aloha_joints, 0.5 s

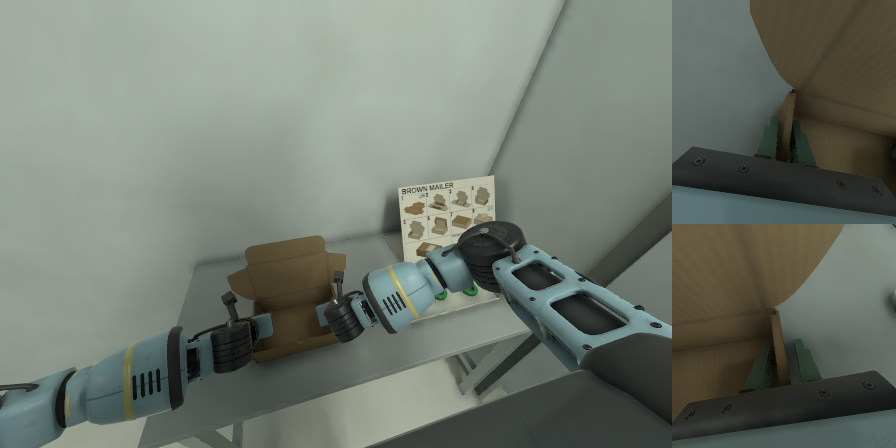R joints 91 23 -120 101 23 -69 104, 513 -119 25, 67 -7 -74, 1 -99 11, 30. L joints 73 31 -96 103 14 -67 93, 514 105 34, 68 -7 -73, -1 -100 8, 16. Torso joints 489. Base. Head -15 37. Camera 132 -22 627, 77 -20 -61, -25 -97 0
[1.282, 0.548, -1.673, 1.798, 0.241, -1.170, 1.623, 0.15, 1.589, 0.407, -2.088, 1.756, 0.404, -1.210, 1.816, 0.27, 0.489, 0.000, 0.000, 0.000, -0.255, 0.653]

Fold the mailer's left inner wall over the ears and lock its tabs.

[1.279, 0.561, -1.668, 1.802, 0.221, -1.160, 1.631, 0.06, 1.556, 0.388, -2.104, 1.722, 0.336, -1.229, 1.859, 0.27, 0.489, 0.000, 0.000, 0.000, -0.254, 0.653]
